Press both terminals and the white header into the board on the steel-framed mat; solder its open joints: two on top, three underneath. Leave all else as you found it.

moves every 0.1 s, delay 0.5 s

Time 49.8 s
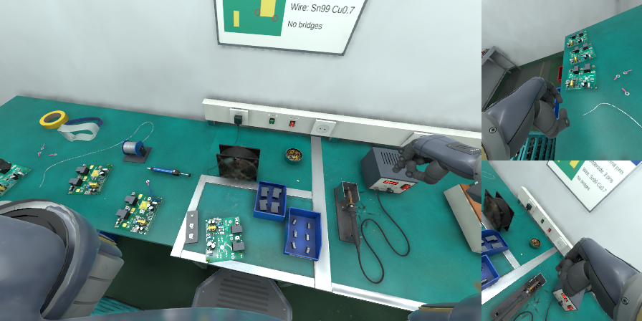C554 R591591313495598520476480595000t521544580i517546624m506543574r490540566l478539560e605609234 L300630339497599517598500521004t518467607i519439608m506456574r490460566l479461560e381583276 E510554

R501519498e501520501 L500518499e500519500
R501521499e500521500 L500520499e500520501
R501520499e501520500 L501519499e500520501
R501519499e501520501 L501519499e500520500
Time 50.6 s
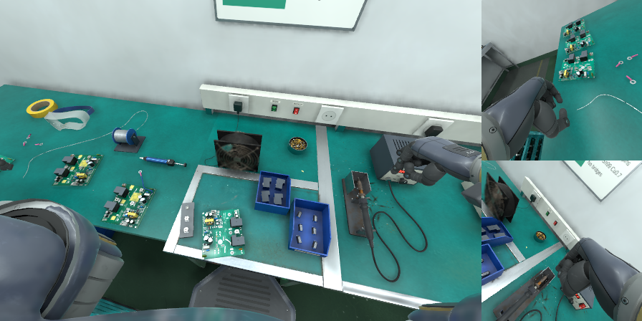C554 R591593313495598520476480595000t521544580i517546624m506543574r490540566l478539560e604610234 L300631339497599517598500521004t518467607i519439608m506456574r490460566l479461560e381584277 E510554

hold
hold
L501500499
hold
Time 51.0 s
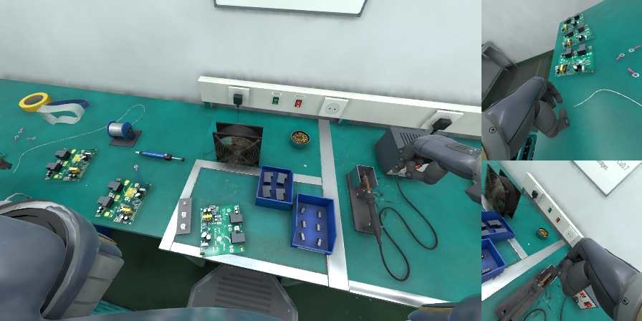C554 R591591313495598520476480595000t521544580i517546624m506543574r490540566l478539560e605609234 L299630339497598517598500521004t518467607i519439608m506456574r490460566l479461560e381582276 E510554

E512497
E538491
E568484
E586479
E583480
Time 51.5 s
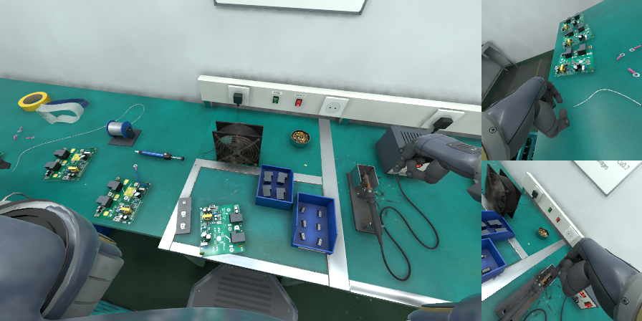C554 R591591313495598520476480595000t521544580i517546624m506543574r490540566l478539560e606609235 L299629339497598517598500521004t518467607i519439608m506456574r490460566l479461560e381583276 E510554

E559486
hold
hold
hold
